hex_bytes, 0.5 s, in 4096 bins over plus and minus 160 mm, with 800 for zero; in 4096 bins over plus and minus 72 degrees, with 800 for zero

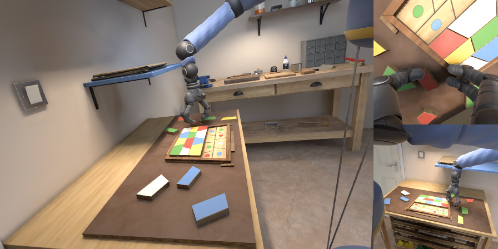R 6 331 991, 0 100 0, -83 0 -56, 47, tips 0 -35 159, 15 34 160, -15 34 160. Base. Camera 388, -5 32 94, 99 16 0

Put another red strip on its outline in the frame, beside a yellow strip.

5A57198948017FC436B13800800800800800800800800800800800800
